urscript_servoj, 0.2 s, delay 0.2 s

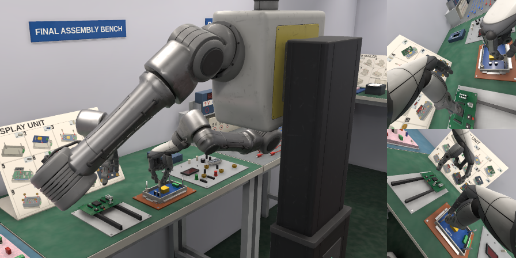R joints 21 15 -78 120 -14 -91 66, 388 69 887, 5 2 -100, 94 34 5, 0, tips 17 40 134, 17 61 135, 7 48 68, -11 46 60. L joints 18 50 -43 125 41 -60 11, 506 180 909, 0 0 -100, -65 76 0, 87, tips 10 1 134, 26 -102 135, 7 -102 136, -11 -43 71. Torso joints 845. Base. Camera -497 898 1418, 64 -72 -28, -75 -66 0
servoj([0.3698, 0.2701, -1.3665, 2.0882, -0.2366, -1.5867, 1.1436]) # right
rq_move(255) # right
set_thumb([0.017, 0.040, 0.134]) # right
set_index([0.017, 0.061, 0.135]) # right
set_middle([0.007, 0.048, 0.068]) # right
set_ring([-0.011, 0.046, 0.060]) # right
servoj([0.3073, 0.8641, -0.7508, 2.1854, 0.7227, -1.0462, 0.1844]) # left
rq_move(41) # left
set_thumb([0.010, 0.001, 0.134]) # left
set_index([0.026, -0.102, 0.135]) # left
set_middle([0.007, -0.102, 0.136]) # left
set_ring([-0.011, -0.043, 0.071]) # left
set_torso([0.845])
set_base([0.000, 0.000, 0.0000])

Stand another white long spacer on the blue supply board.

servoj([0.3606, 0.2759, -1.3706, 2.0657, -0.2457, -1.5574, 1.1506]) # right
set_thumb([0.016, 0.048, 0.132]) # right
set_index([0.018, 0.054, 0.133]) # right
set_ring([-0.011, 0.046, 0.061]) # right
rq_move(43) # left
set_middle([0.007, -0.103, 0.136]) # left
set_ring([-0.011, -0.044, 0.071]) # left
set_base([0.000, 0.000, -0.0001])
